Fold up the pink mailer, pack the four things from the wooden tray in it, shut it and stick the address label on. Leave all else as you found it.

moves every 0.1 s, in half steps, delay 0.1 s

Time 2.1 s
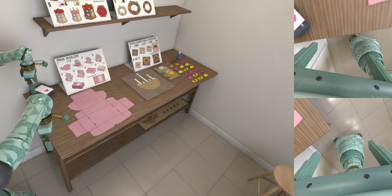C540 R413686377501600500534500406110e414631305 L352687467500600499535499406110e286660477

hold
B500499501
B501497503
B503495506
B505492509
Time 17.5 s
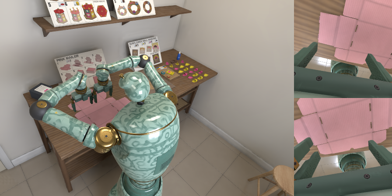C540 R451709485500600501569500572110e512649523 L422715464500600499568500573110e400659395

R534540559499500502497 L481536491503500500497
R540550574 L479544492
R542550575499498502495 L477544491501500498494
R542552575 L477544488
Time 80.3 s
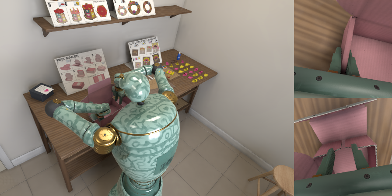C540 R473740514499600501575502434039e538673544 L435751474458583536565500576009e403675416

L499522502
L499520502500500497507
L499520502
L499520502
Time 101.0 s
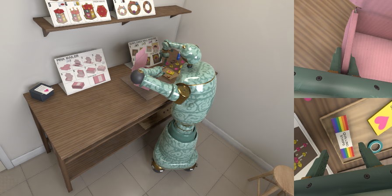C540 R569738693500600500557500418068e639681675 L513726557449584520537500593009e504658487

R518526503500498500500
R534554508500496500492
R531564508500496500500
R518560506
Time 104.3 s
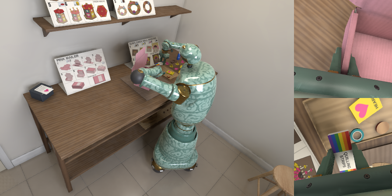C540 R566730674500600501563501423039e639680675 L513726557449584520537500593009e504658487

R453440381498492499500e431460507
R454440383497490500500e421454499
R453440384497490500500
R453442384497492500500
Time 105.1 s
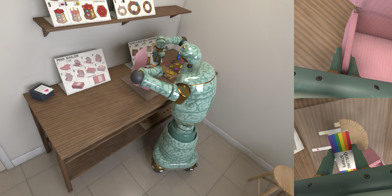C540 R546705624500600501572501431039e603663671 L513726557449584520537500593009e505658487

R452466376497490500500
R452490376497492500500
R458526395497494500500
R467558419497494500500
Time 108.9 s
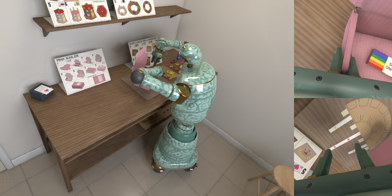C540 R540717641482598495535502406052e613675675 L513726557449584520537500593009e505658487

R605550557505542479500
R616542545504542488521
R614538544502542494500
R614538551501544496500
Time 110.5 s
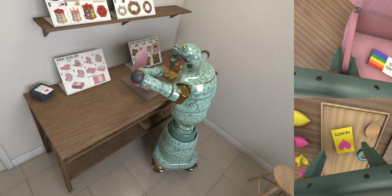C540 R594740673500600500457500410080e666686664 L513726557449584520537500593009e505658487

hold
hold
R501498498
R501512498500502500500
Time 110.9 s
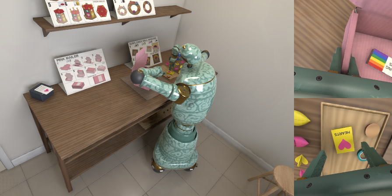C540 R594740673500600500457500410080e665686664 L513726557449584520537500593009e505658487

R501538496500506500500
R501554496500506500497
R502552497500504500507
R501542498
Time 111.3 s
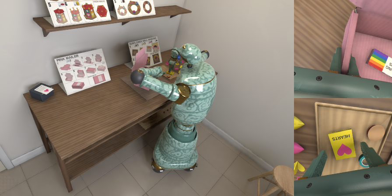C540 R594749673500600500454500411077e665686665 L513726557449584520537500593009e505658487

R501534498
R501520498
R501508498
R500500500
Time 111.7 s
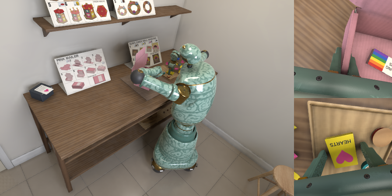C540 R594755673500600500454500411077e664687665 L513726557449584520537500593009e504658487

hold
R500498500500500500485
hold
hold
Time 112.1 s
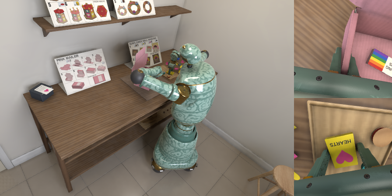C540 R594755673500600500453500411062e664687665 L513726557449584520537500593009e505658487

hold
R500500500500500500485
hold
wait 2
R501494498
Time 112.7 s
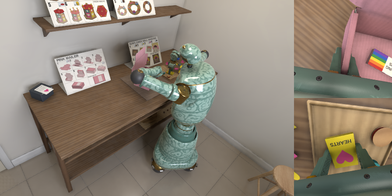C540 R594755673500600500453500411054e664687665 L513726557449584520537500593009e505658487

R501470498500500500490e507506498
R500444500e509506494
R500432500
R503436500
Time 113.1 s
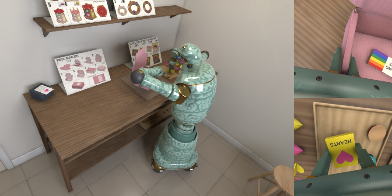C540 R594747673500600500453500411054e665687664 L513726557449584520537500593009e505658487

R501460498
R501486498
hold
hold
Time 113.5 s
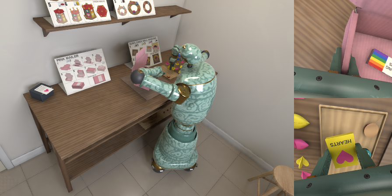C540 R594740673500600500454500411054e665686664 L513726557449584520537500593009e505658487

R465488494500510500500
R429476485500522500500
R402464471500532500500
R397456455502538501500
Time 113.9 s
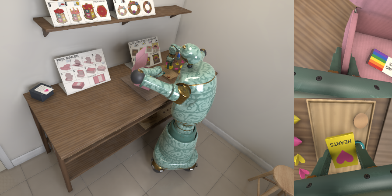C540 R584737671501600500444500417054e658685668 L513726557449584520537500593009e505658487

R409448428502544501500
R427444410499546502500
R441440398499546502500
R447440392499544502500e402464505
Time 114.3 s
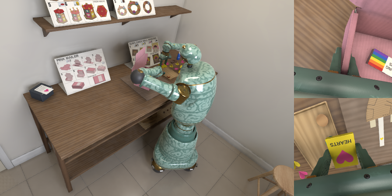C540 R565726654500600501420500440054e636680675 L513726557449584520537500593009e505658487

R450442392498546499500
R450442392498546499500
R449442393497546500500
R450440392499546502500
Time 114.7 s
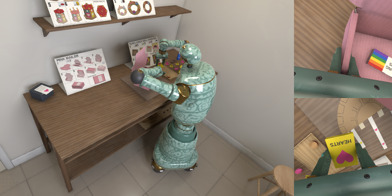C540 R554713631500600501404501470054e613672675 L513726557449584520537500593009e505658487

R452442393499546502500
R447446392497546500500
R443458389497548500500
R439478391499548502500
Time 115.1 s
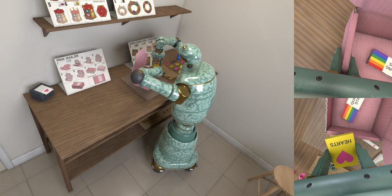C540 R542701608500600500400500505054e588665665 L513726557449584520537500593009e505658487

R441514405499544502500
R448548422499536502500
R467572454497524500500
R486578482
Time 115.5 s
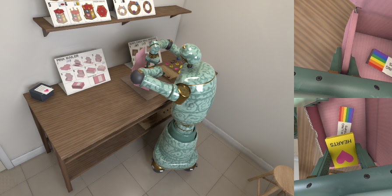C540 R531706589501600501406500534054e568666650 L513726557449584520537500593009e505658487

R497572498499504502500
R500558500
R500546500
R500534500
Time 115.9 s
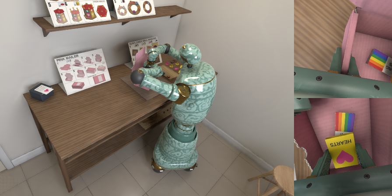C540 R530721588500600500407500537054e565677649 L513726557449584520537500593009e505658487

R502518501
R503504500500500500515
R503498500500500500513
R500498500
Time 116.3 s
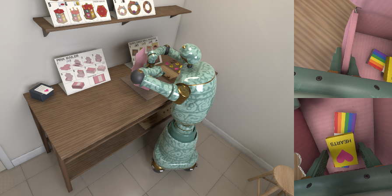C540 R530724588500600500407500537069e565680650 L513726557449584520537500593009e505658487

hold
hold
hold
R503460500
R503420502
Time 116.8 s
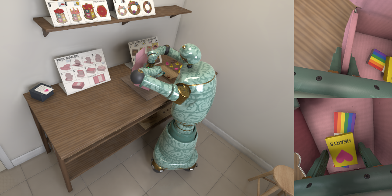C540 R530724588500600500407500537067e565680650 L513726557449584520537500593009e505658487

R511394515499502502500
R521390535497506500500
R539424568496510502500
R554472599495514504500
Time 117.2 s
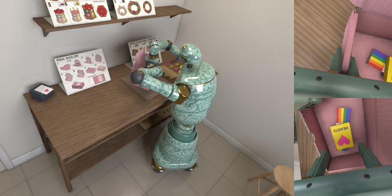C540 R532704591499600499408500539067e569667651 L513726557449584520537500593009e505658487

R562520612493516502500
R561550609493518502505
R559564602495518504500
R560568601495516504500
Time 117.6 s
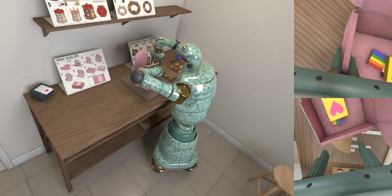C540 R544705614496600494413499549069e592672668 L513726557449584520537500593009e504658487

R561570604495516504500
R559568605495516504500
R557566601495516504500
R559566600496516502500
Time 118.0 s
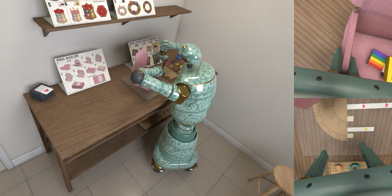C540 R556720636491599490420499559072e622682676 L513726557449584520537500593009e504658487

R559566602495516504500
R557562601495516504500
R551550589496514505500
R541538572498512503500
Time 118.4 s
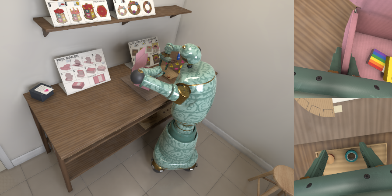C540 R568735658488598486427501568072e647683673 L513726557449584520537500593009e504658487

R525520540
R508506513502502501500
hold
hold
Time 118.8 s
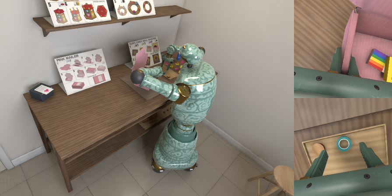C540 R574740668485598485431500572072e654681670 L513726557449584520537500593009e505658487

hold
hold
R500498497
hold
R498498499
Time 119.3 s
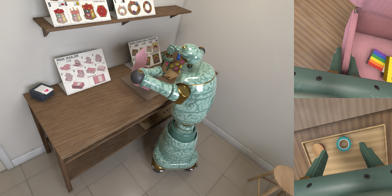C540 R574740668485598486431500572072e654681670 L513726557449584520537500593009e505658487

hold
hold
hold
R500524497
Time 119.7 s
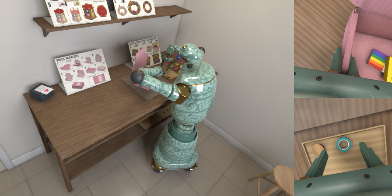C540 R574740668485598486431500572072e654682670 L513726557449584520537500593009e505658487

R498550496
R498556496
R498548499
R501538498
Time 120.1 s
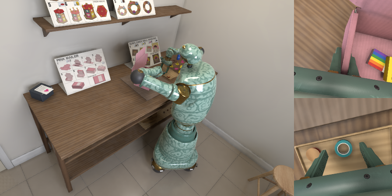C540 R573750667485598486431500572072e652682671 L513726557449584520537500593009e505658487

R501528498
hold
R500502500
hold
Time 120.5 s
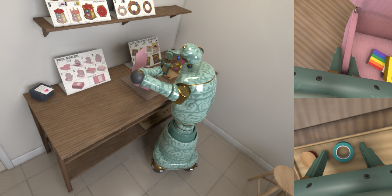C540 R573755667485598486431500572072e651683671 L513726557449584520537500593009e505658487

R501500498500500500482
hold
hold
hold
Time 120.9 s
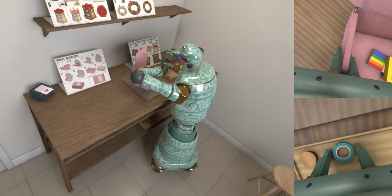C540 R573755667485598486431500572054e651683671 L513726557449584520537500593009e505658487

R502498501500500500482
hold
hold
hold
R500484500
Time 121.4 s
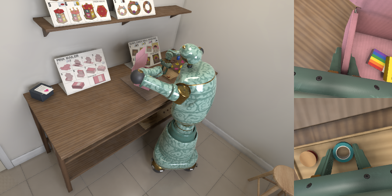C540 R573755667485598486431500572043e651683671 L513726557449584520537500593009e505658487

R500456500500500500490
R501434498
R501430498
R501446498
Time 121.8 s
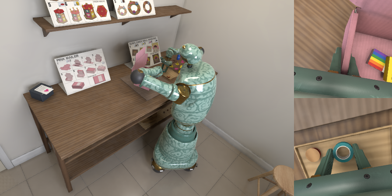C540 R573747668485598486431500572043e653682671 L513726557449584520537500593009e505658487

R501476498
hold
hold
R500498500
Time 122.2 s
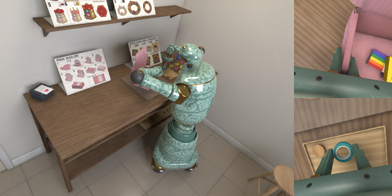C540 R573740667485598486431500572043e653681671 L513726557449584520537500593009e505658487

hold
R492492484500498500500
R477480456500494500500
R463462431500490500500
R452446413500488500500
